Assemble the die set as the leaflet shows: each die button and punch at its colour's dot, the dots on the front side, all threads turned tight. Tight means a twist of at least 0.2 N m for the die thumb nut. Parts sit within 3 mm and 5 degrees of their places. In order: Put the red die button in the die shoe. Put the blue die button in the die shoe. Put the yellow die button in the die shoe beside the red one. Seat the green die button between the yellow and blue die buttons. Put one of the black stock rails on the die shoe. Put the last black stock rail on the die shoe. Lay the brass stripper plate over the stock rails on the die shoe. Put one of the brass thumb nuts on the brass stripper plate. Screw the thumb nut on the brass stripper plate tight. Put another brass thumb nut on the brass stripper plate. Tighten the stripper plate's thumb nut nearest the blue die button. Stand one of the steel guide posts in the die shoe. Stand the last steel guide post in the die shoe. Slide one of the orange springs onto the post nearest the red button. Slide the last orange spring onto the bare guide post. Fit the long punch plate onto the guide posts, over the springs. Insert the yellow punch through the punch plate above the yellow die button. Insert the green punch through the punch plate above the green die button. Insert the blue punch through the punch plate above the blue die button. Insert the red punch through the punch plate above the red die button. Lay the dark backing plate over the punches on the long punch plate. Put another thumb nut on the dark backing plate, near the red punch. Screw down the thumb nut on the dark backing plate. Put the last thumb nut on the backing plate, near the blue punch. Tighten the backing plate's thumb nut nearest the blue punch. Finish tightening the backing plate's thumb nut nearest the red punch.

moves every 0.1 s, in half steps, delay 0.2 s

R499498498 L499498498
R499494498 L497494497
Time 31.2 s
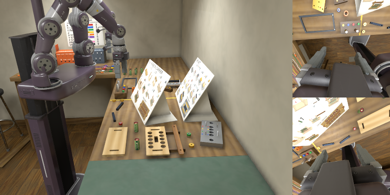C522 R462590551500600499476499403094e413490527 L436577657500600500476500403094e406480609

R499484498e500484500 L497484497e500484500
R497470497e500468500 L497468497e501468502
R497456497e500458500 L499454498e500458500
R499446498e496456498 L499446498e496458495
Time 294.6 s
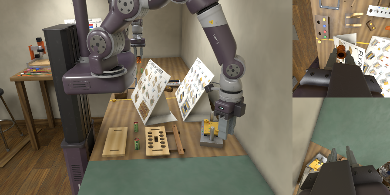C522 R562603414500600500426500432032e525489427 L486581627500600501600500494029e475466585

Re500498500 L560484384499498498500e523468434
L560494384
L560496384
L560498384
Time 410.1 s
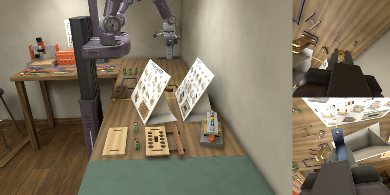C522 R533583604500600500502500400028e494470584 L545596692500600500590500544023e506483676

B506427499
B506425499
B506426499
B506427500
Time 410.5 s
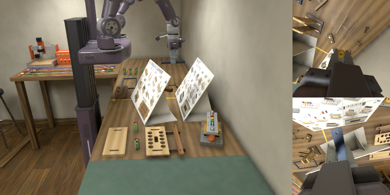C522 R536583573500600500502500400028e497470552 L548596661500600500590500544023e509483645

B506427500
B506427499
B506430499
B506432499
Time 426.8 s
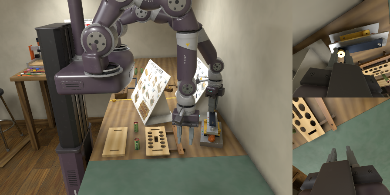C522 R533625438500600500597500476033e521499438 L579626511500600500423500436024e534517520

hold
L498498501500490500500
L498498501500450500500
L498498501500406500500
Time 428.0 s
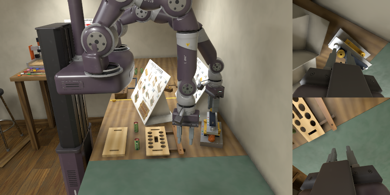C522 R533625438500600500597500476033e521499438 L579626511501600500546500411032e534517520

L498498501499382498500
L498498501499380498500
L497498500500380500500
L497498500500390500500
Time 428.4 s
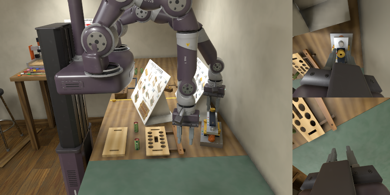C522 R533625438500600500597500476033e521499438 L579626511501600500598499479032e534517520

L498498501500432500500
L498498501500474500500
hold
hold
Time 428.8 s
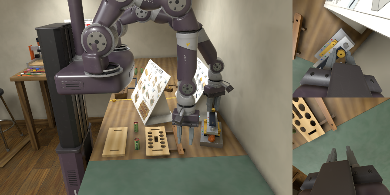C522 R533625438500600500597500476033e521499438 L579626511500600500591500541032e534517520

L497498500499548498489
L497498500500596500500
L497498503502614499500
L498498501500614500500
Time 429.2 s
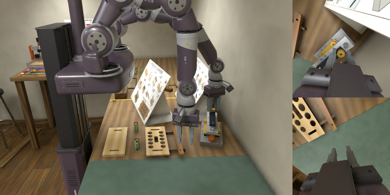C522 R533625438500600500597500476033e521499438 L579626511500600500598500520024e534517520

L498498501500616500500
L498498501500616500496
L498498501500616500500
L498498501500614500500
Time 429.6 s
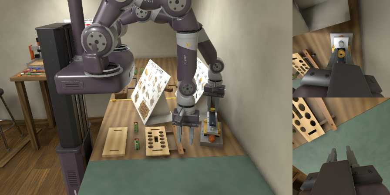C522 R533625438500600500597500476033e521499438 L579626511501600500579500439024e534517520

L498498501500614500500
L498498501500614500500
L498498501502614499500
L498498501502614499500
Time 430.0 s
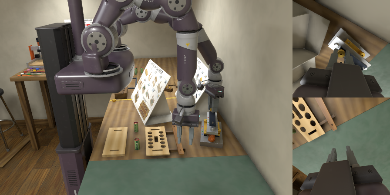C522 R533625438500600500597500476033e521499438 L579626511500600500506500400024e534517520

L498498501500616500500
L498498501500608500510
L498498501502568499507
hold
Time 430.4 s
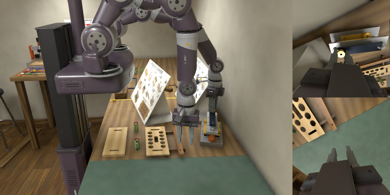C522 R533625438500600500597500476033e521499438 L579626511500600500429500429024e534517520

hold
hold
L497498500500500500500
L497498500500492500500
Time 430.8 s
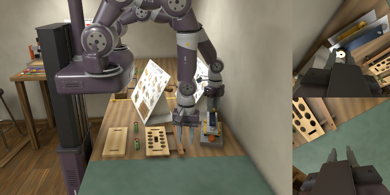C522 R533625438500600500597500476033e521499438 L579626511501600500417501445031e534517520

L497498500500452500500
L498498501500410500500
L498498501499390498500
L498498501499384498500
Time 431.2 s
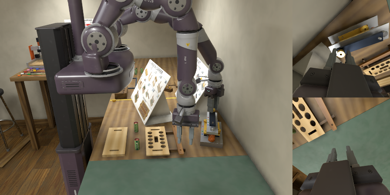C522 R533625438500600500597500476033e521499438 L579626511501600501440501420031e534517520

L497498500498386501500
L497500500498392501500
L498498501500416500500
L498498501500444500500
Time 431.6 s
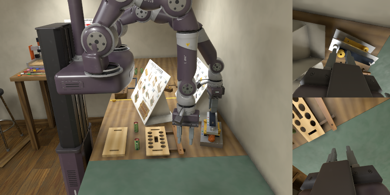C522 R533625438500600500597500476033e521499438 L579627511500600500519500402031e534517520

L498498501499460498500
L497498500499464498500
L497498500500462500500
L497498500500456500500
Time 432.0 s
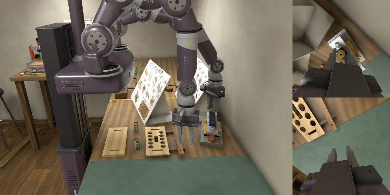C522 R533625438500600500597500476033e521499438 L579626511501600500552499415031e534517520

L498498501500432500500
L498498501500404500500
L498498501500388500500
L497498500500386500500
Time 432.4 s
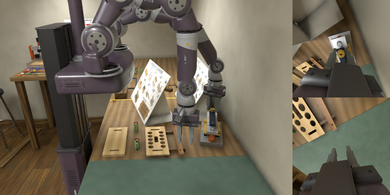C522 R533625438500600500597500476033e521499438 L579626511500600500582500442031e534517520

L496498501499386498500
L498498501499392498500
L498498501500432500500
hold
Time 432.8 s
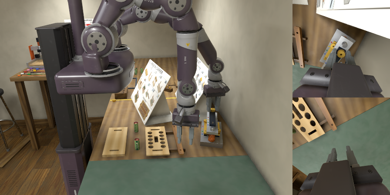C522 R533625438500600500597500476033e521499438 L579626511501600500595499532031e534517520

hold
L498498501502500499500
hold
hold
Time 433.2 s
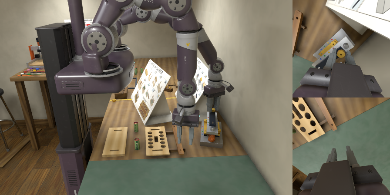C522 R533625438500600500597500476033e521499438 L579627511500600500591500541031e534517520

L497498500500548500489
L497498500500596500500
L497498500500614500500
L498498501500614500500
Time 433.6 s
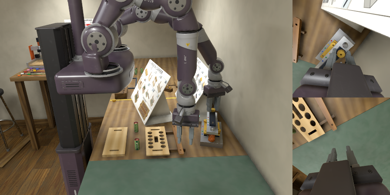C522 R533625438500600500597500476033e521499438 L579627511501600500600499509024e534517520

L498498501500614500500
L498498501500616500500
L498498501500614500500
L498498501501614502500
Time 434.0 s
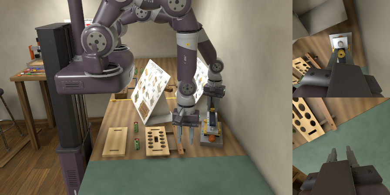C522 R533625438500600500597500476033e521499438 L579627511501600500572499431024e534517520

L498498501501616502500
L498498501500616500500
L498498501500614500500
L498498501502614499500
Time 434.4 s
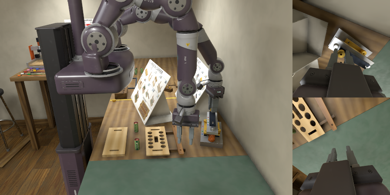C522 R533625438500600500597500476033e521499438 L579627511500600500496500400024e534517520

L498498501502616499500
L498498501500606500510
L497498500500568500507
L497498500500518500500
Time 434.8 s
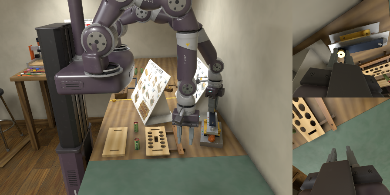C522 R533625438500600500597500476033e521499438 L580627511500600500423500436035e534517520

L497498500502456499500
L498498501502410499500
L497498503500388500500
L497498503499386498500
